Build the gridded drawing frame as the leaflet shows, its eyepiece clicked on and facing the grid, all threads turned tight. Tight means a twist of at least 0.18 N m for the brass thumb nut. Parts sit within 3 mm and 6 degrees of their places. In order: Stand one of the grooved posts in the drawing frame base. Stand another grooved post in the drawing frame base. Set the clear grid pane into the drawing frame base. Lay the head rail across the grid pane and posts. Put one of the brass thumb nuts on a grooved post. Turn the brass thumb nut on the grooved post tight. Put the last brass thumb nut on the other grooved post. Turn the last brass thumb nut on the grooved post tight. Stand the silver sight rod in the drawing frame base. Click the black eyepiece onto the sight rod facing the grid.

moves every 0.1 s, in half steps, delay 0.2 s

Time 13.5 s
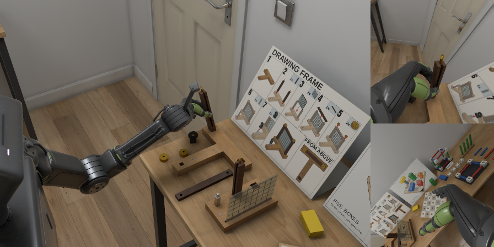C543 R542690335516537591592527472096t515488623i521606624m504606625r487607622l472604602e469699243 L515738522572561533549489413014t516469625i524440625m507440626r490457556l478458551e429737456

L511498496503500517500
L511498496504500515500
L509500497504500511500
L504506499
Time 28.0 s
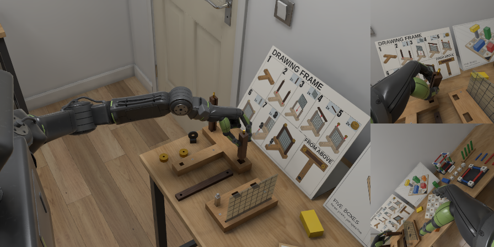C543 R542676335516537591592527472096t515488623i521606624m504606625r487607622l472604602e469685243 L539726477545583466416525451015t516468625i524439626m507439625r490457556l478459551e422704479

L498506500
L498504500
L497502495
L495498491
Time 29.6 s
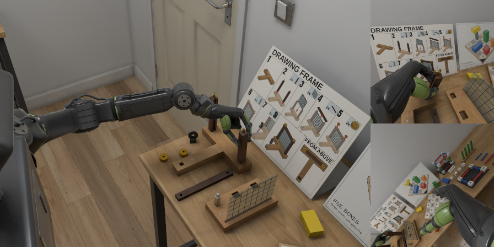C543 R542676335516537591592527472096t515488623i521606624m504606625r487607622l472604602e469685243 L540728480541577452415513449015t515468625i524439626m507438625r490457556l478459551e425702479

L500500510489500502500
L502500512489500502500
L502500512489500502500
L500500510489500502500
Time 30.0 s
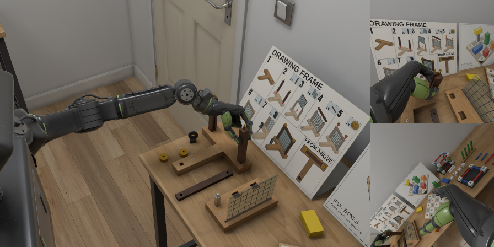C543 R542676336516537591592527472096t515488623i521606624m504606625r487607622l472604602e469685243 L540729483539574445414507449014t515468625i524439626m507438625r490457556l478459551e427701479

L501502508492500501500
L499504506
L499506504
L498508502
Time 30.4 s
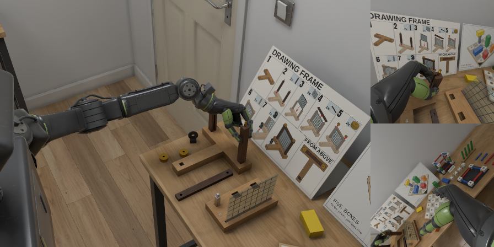C543 R542676336516537591592527472096t515488623i521606624m504606625r487607622l472604602e469685243 L541729485538571440414502448015t516468625i524439626m507438625r490457556l478459551e430701478

L498508500
L498510500
L498510500
L498508500
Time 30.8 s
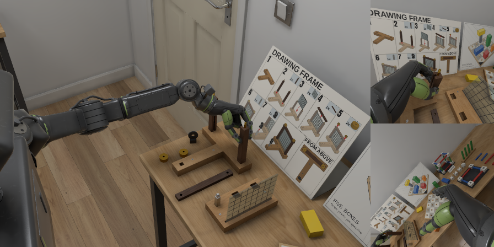C543 R542676336516537591592527472096t515488623i521606624m504606625r487607622l472604602e469685243 L541731485538570440414502448015t516468625i524439626m507439625r490457556l478459551e431702477

hold
L498502500
hold
hold
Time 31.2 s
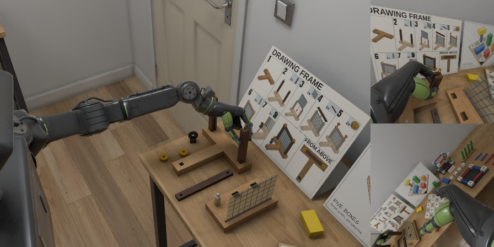C543 R541676335516537591592527472096t515488623i521606624m504606625r487607622l472604602e469685243 L541733486538570440415502448015t516468625i525439626m507439625r490457556l478459551e431702476

Lt502487497i498507498m499506498
Lt500498500i500501500m500501500
Lt500502500i500498500m500498500
Lt500503500i500496500m500496500
Lt500506499i500493499m500493499r500501501l500501501
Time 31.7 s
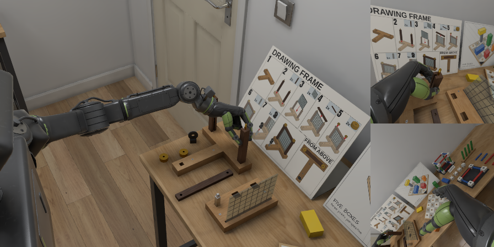C543 R542676335516537591592527472096t515488623i521606624m504606625r487607622l472604602e469685243 L541733486538570440415502448017t517470625i524438626m507438626r490457556l478459551e431702476

Lt499505499r500503503l501502503
Lt499503500i500497500m499497500r500502506l501502505
Lt499500500i499500500r500501504
L495490505t499507500i499493500m500493500r500500503
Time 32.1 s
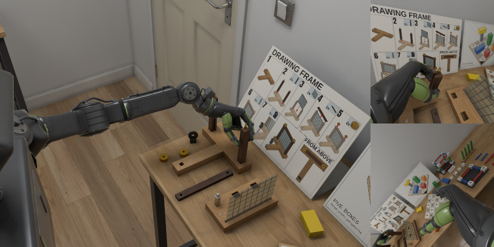C543 R542676336516537591592527472096t515488623i521606624m504606625r487607622l472604602e469685243 L541733485538570440414501448029t516475624i525431625m507431625r490460558l478460553e431702476

L487476518m500493500r500499504l500500502
L479458529502502500500i500494500r500500504
L477440531504506499500r500500502l500500502
L482422523511510496500t500508500i500492500m500492500r500500502
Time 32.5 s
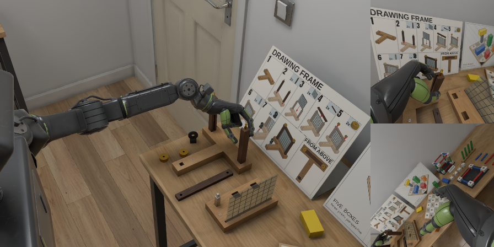C543 R542676335516537591592527472096t515488623i521606624m504606625r487607622l472604602e469685243 L540730488538571440414501448041t515481624i524425625m506425625r490460563l478461557e430701477

L490406511517516495500t500519500i500481500m500481500l501500502
L496394499523522494500t500529499i500472499m500471500e513450518
L499398492526524492500e518452513
L499412484526524492500e515460508
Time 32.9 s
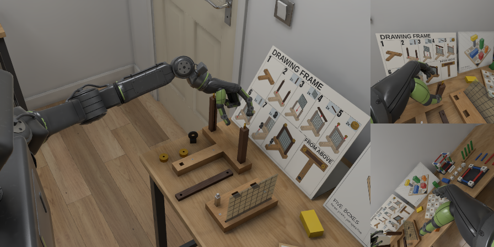C543 R541676336516537591592527472096t515488623i521606624m504606625r487607622l472604602e469685243 L537713492534575443410509457070t515495625i524410626m506411626r490460566l479461559e429695481

L499434467526526492500
L497460453526524492500
L498488439524524492500
L498506437521520493500
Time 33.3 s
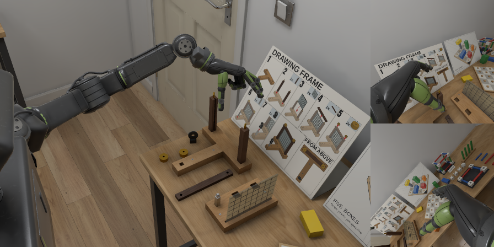C543 R542676336516537591592527472096t515488623i521606624m504606625r487607622l472604602e469685243 L537697488529583453405521477096t515512623i524394624m506394625r490459566l479461559e432686484

L498514447515516494500
L498512463509510495500
L499508484
L499500496
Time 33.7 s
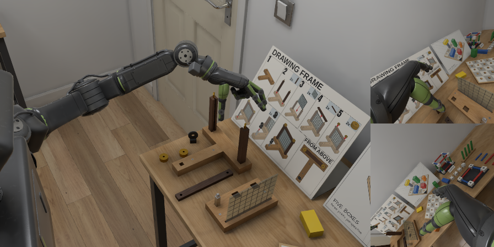C543 R542676335516537591592527472096t515488623i521606624m504606625r487607622l472604602e469685243 L537698476527588461404527494096t515513623i524394624m506393625r490459566l479461559e431688483

hold
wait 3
Li499500500r500501503l500500501
Li498500500m499500500r500502520l501503511
Li498500500m498500500r497482547l499493536
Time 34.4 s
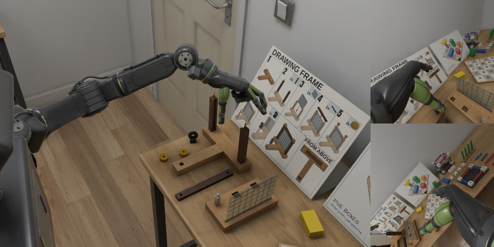C543 R542676335516537591592527472096t515488623i521606624m504606625r487607622l472604602e469685243 L537699475528588462404528495096t515513623i524394624m506393625r490460566l479461560e431689483

Li498500500m498500500r497449551l495462546
Lr496436531l491435528
Lr500453507l494445506
Lr501478498l499474495
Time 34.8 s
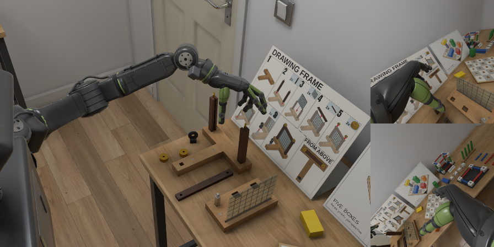C543 R542676336516537591592527472096t515488623i521606624m504606625r487607622l472604602e469685243 L537699475528588462404528495096t515513623i521394624m504393625r487428622l476440606e431689483

Ll501493497
L497498495502502498500t500490501i500510501m500511500r500510499l500505502
L496502487509508497500t500488501i500512501m500512500r500511499
L497506479515514496500t500485501i500513500m500512500r500510499
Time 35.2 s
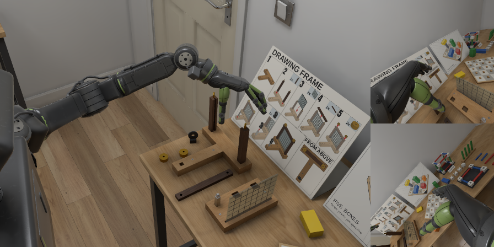C543 R542676336516537591592527472096t515488623i521606624m504606625r487607622l472604602e469685243 L537699475528588462404528495096t515512623i521395624m504394625r487394622l472399604e431689483

L497510469519520493500t500487500i500511500m500512500r500512500l501509503
L498514463524524492500t500487500i500512500m500512500r500513500l501521503
L498518463526524492500t500488500i500512500m500512500r500512500
L498516463526524492500t500489500i500512500m500512500r500512500l500513500
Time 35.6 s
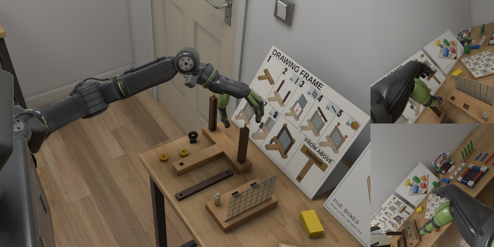C543 R542676336516537591592527472096t515488623i521606624m504606625r487607622l472604602e469685243 L537701470527591469406532510067t515494624i521413625m504411625r487412622l472410608e431690483

L496516463526526492500t500490500i500512500m500512500r500512500
L496518461526526492500t500491500i500505500m500505500r500505500l500503500
L496518461526524492500t500498500i500504500m500505500r500505500
L498518461526524492500t500497500
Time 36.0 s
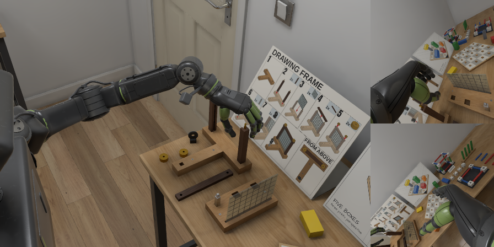C543 R542676335516537591592527472096t515488623i521606624m504606625r487607622l472604602e469685243 L537706462528594482412533534038t515480624i521428625m504427625r487427622l472427609e432692481

L498518461526526492500i500503500m500502500
L496518463526526490500i500501500m500502500
L496518463526524490500t501494499i500504499m500503499
L496518463526524492500t500499500i501500500m500501500
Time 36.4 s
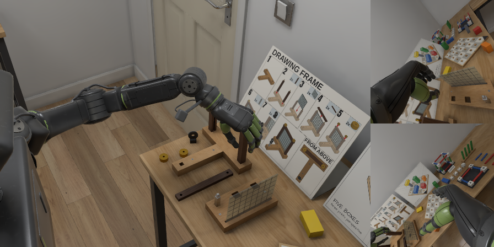C543 R542676335516537591592527472096t515488623i521606624m504606625r487607622l472604602e469685243 L537710453533594497424529558031t515476624i521431625m504430625r487430622l473428609e433694480

L496516463526524492500t500501500i500499500
L496518463526524492500
L496518463526526492500
L496518463526526492500
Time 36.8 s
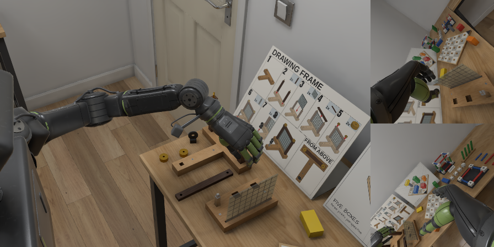C543 R542676335516537591592527472096t515488623i521606624m504606625r487607622l472604602e469685243 L537714447539592507436521574029t515475624i521431625m504431625r487431622l473428609e435695479

L496518463526524492500
L495520465526524492500
L497522467524524492500
L504524474519518493500
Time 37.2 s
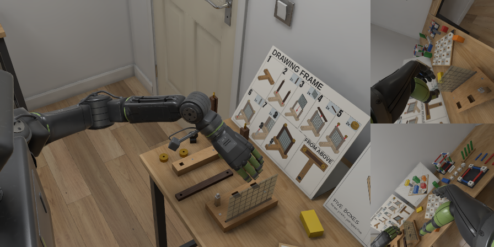C543 R542676335516537591592527472096t515488623i521606624m504606625r487607622l472604602e469685243 L536719438547586518454507589030t515476624i521431625m504431625r487431622l473428609e437696476

L510530487513512496500
L510526500506506499500
L506512503
hold
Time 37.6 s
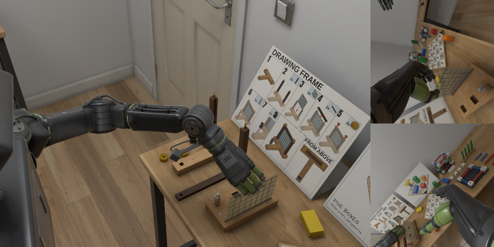C543 R542676335516537591592527472096t515488623i521606624m504606625r487607622l472604602e469685243 L538725434552583522463498593030t515476624i521431625m504431625r487431622l473428609e439697475

hold
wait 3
L497498504
hold
hold
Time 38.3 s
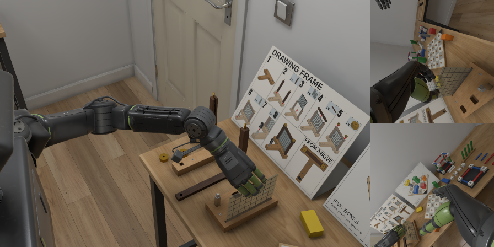C543 R542676335516537591592527472096t515488623i521606624m504606625r487607622l472604602e469685243 L539725435552583522464498593030t515476624i521431625m504431625r487431622l473428609e439698474

hold
L506512503t500495500i500504500m500505500r500505500l500505500
L514524504498502498500
L515528506i500504500m500505500r500505500l500505500
L513522506t500496500i500504500m500505500r500505500l500505500
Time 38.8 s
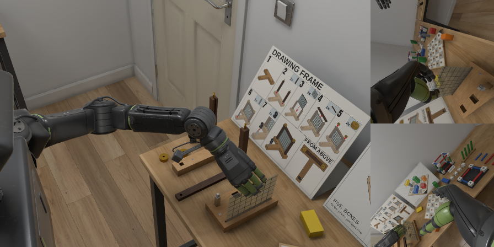C543 R542676335516537591592527472096t515488623i521606624m504606625r487607622l472604602e469685243 L540726435552583522463498593028t515475624i521432625m504432625r487432622l473429609e440698474

L506512503t500496500i500504500m500505500r500505500l500505500
L500502502t500496500i500505500m500505500r500505500l500505500
L498498502t500496500i500505500m500506500r500505500l500505500
Lt500496500i500505500m500505500r500505500l500505500
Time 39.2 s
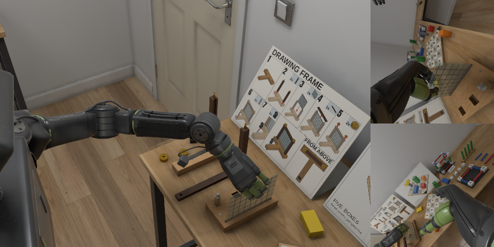C543 R542676335516537591592527472096t515488623i521606624m504606625r487607622l472604602e469685243 L543732436553582521464499593016t515469624i521437625m504439626r487439622l472437609e441700472

Lt500496500i500505500m500506500r500505500l500505500
Lt500496500i500505500m500505500r500505500l500505500
Lt500496500i500505500r500504500l500504500
Lt500499500i500503500m500501499r500505500l500505500
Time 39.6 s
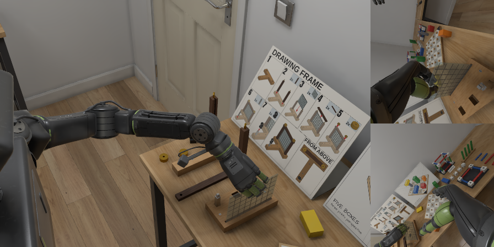C543 R542676335516537591592527472096t515488623i521606624m504606625r487607622l472604602e469685243 L543732436553582521464499593003t515464624i521444625m504447626r487446622l472444609e441700472

Lt500495498i500502499m500502499r500504500
Lt501490496i500503498m500503498l501503500
Lt501488496i500504498r501502499
Lr501503499
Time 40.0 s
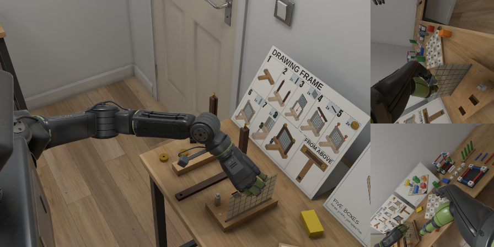C543 R542676335516537591592527472096t515488623i521606624m504606625r487607622l472604602e469685243 L543731436553582521464499593001t515464625i521447626m504448626r487450622l472449609e441700472

L498490500i500505498m500504498l500501500
L498482498
L498472498
L498468500r500503498
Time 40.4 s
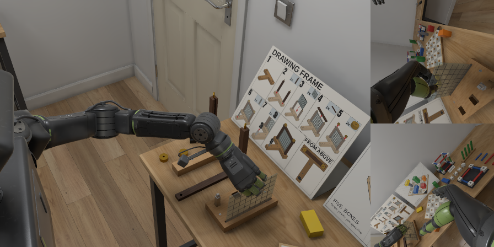C543 R542676335516537591592527472096t515488623i521606624m504606625r487607622l472604602e469685243 L543731436553582521464499593000t516462624i521447625m504448625r488450622l473450609e441700472

L498464502
L498468500
L496480499
hold
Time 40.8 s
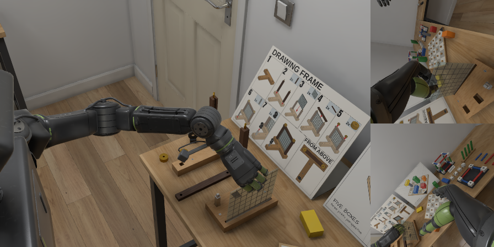C543 R542676335516537591592527472096t515488623i521606624m504606625r487607622l472604602e469685243 L543725436553582521464499593000t516462624i521446625m504449625r487452621l472451609e442697472

hold
Lt500489496i499506498m500502499r501500500
L497496504500498500500
L494484509498492498500e494490509
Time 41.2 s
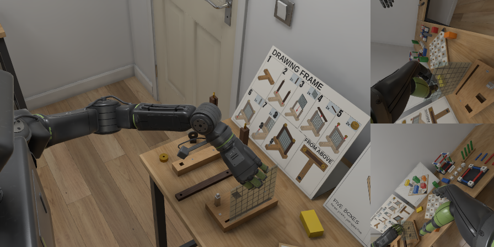C543 R542676335516537591592527472096t515488623i521606624m504606625r487607622l472604602e469685243 L543723435553582521464499593000t516462624i521446625m504449625r487452621l472451609e442697473

L491466517499484494500
L486450526497476491500
L483440532498470489500
L482434534498466489500
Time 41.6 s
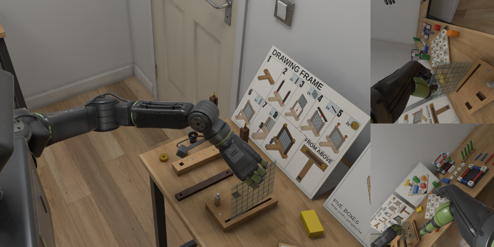C543 R542676335516537591592527472096t515488623i521606624m504606625r487607622l472604602e469685243 L542720437553581524459501591000t516462624i521446625m504449625r488451621l472451609e441695475

L482432536496466489500
L482430536496466487500
L482430536498466488500
L482430536498464489500
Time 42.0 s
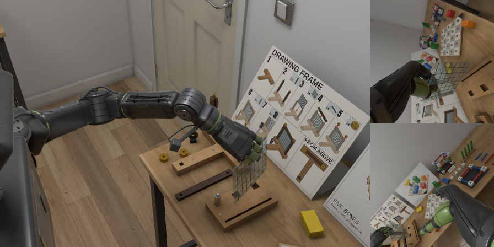C543 R542676335516537591592527473096t515488623i521606624m504606625r487607622l472604602e469685243 L539706445552578534439506579000t516462624i521446625m504449625r488451621l472451609e437692479

L482430536496464489500
L482430536496466487500
L482432536498466488500
L482438538498466488500
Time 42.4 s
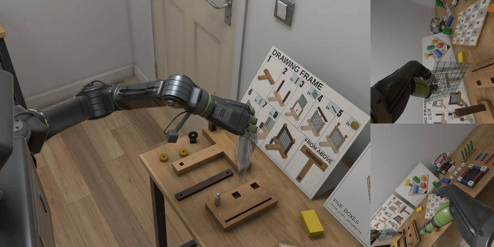C543 R542676335516537591592527472096t515488623i521606624m504606625r487607622l472604602e469685243 L535690454547575547419515557000t516462624i521446625m504449625r488451621l472451609e436688481

L482446538498466489500t499490496i500507497
L481458544498466489500
L479470545498466488500
L478484551496466487500
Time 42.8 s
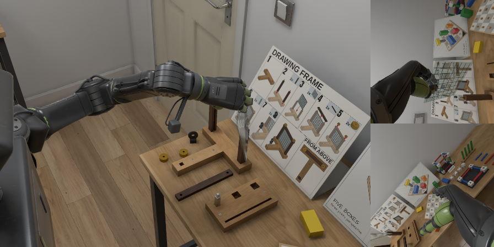C543 R542676335516537591592527472096t515488623i521606624m504606625r487607622l472604602e469685243 L532679462542572556410523538000t516462624i521446625m504449625r488451622l472451609e437686481

L477496555496466489500
L474510559498464489500
L474522561498464488500
L474528563498466488500
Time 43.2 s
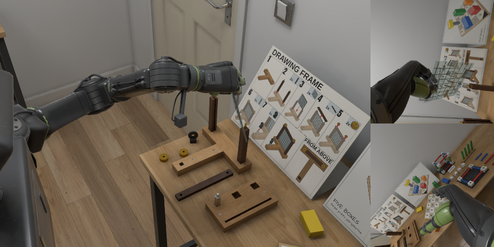C543 R542676335516537591592527472096t515488623i521606624m504606625r487607622l472604602e469685243 L528675473532571563406531514000t516462624i521446625m504449625r488451622l472451609e435686482

L472532562498466489500
L474534561498468489500
L477534553498472489500
L484534538499480494500
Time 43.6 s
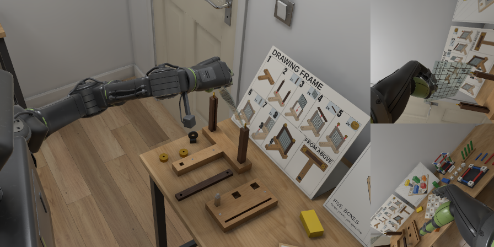C543 R542676335516537591592527472096t515488623i521606624m504606625r487607622l472604602e469685243 L521682488519570569409540485000t516462624i521446625m504449625r488451622l472451609e429691483

L491532519500488498500
L497518506
L498506500
hold
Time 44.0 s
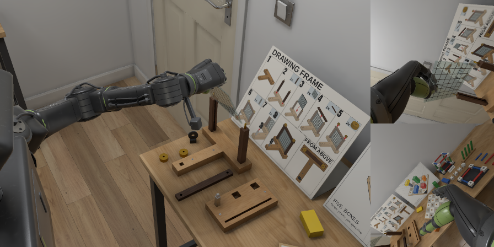C543 R542676336516537591592527472096t515488623i521606624m504606625r487607622l472604602e469685243 L519689495513569571414543474000t516462624i521446625m504449625r488451622l472451609e426694483

hold
hold
hold
L502500500504502499500
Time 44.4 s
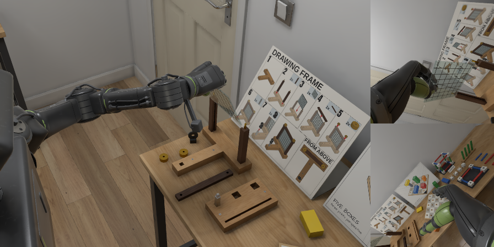C543 R542676335516537591592527472096t515488623i521606624m504606625r487607622l472604602e469685243 L519690495513569571414543474000t516462624i521446625m504449625r488451622l472451609e426695482

L506504501509504497500e493496505
L508506503506504499500
L507506505
L504508503
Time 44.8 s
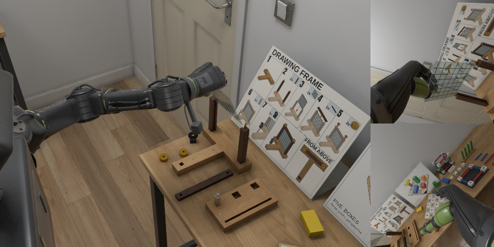C543 R542676335516537591592527472096t515488623i521606624m504606625r487607622l472604602e469685243 L520691495515567573414545477000t516462624i521446625m504449625r488451622l472451609e425694483

L500508500
L498506500500500498500
L498504502
L502500502497500504500
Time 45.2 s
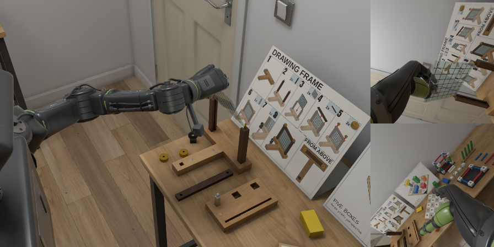C543 R542676335516537591592527472096t515488623i521606624m504606625r487607622l472604602e469685243 L521693496515566573413545477000t516462624i521446625m504449625r488451622l472451609e425695483

L507496505494500509500
L515492510491500517500
L522490514489500520500
L526488516486500524500
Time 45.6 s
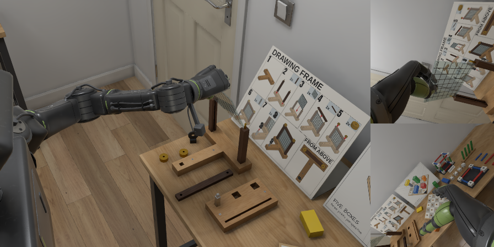C543 R541676335516537591592527472096t515488623i521606624m504606625r487607622l472604602e469685243 L522693496513568572412542477000t516462624i521446625m504449625r488451622l472451609e427694482

L526488516484500526500
L526490514484500524500
L524494514486502524500
L520498511489502520500
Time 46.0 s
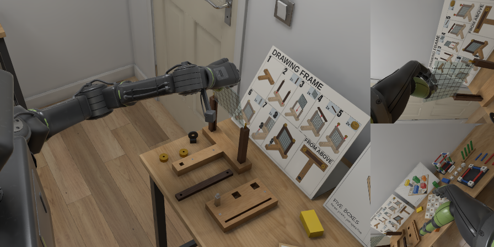C543 R542676335516537591592527472096t515488623i521606624m504606625r487607622l472604602e469685243 L527692500500576565406523473000t516462624i521446625m504449625r488451622l472451609e437689480

L515498508492500515500
L505498505495500507500
L500496502
hold
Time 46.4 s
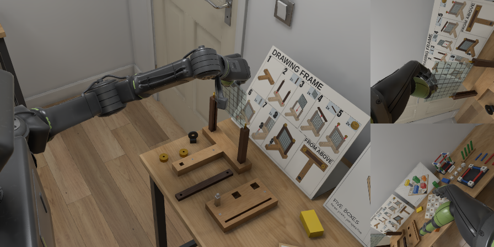C543 R542676335516537591592527472096t515488623i521606624m504606625r487607622l472604602e469685243 L532692502488581558404505472000t516462624i522446625m504449625r488451622l472451609e445683477

Lt499490497i499506498r500502498
L498500500
L498518500
L498536500r500501500
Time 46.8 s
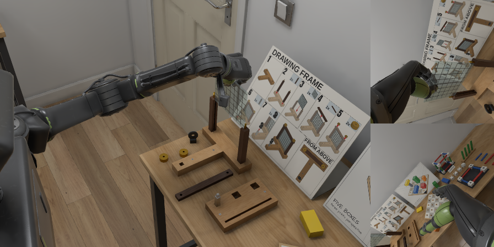C543 R542676335516537591592527472096t515488623i521606624m504606625r487607622l472604602e469685243 L532692502487581557404505472000t516462624i521446625m504449625r488451621l472451609e446683476

L498548502
L498552502500500502500
L498554502
L500554500
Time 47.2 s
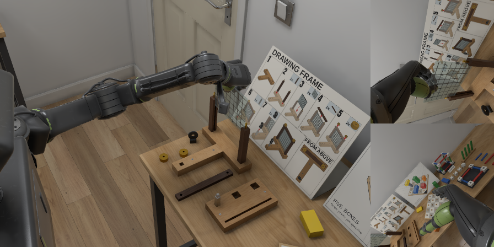C543 R542676335516537591592527472096t515488623i521606624m504606625r487607622l472604602e469685243 L532699502487581557404505472000t516462624i521446625m504449625r488451621l472451609e444686476

L500552500500498500500
L498552500
L498552502
L500550502
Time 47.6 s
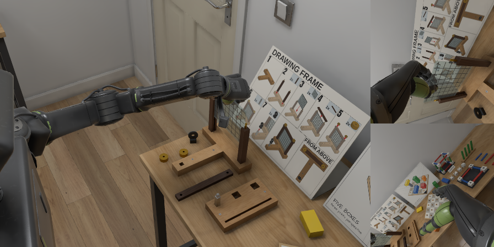C543 R542676335516537591592527472096t515488623i521606624m504606625r487607622l472604602e469685243 L532713502486581556404503471000t515462624i521446625m504449625r488451621l472451609e442693475

L498538500
L498526500
L498518500
L498516500e500500500
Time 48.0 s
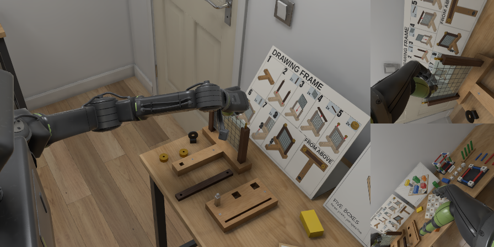C543 R542676335516537591592527472096t515488623i521606624m504606625r487607622l472604602e469685243 L532722503486581556404503471000t515462624i521446625m504449625r488451621l472451609e441696474

L498508500
hold
hold
Lt500492497i499505498
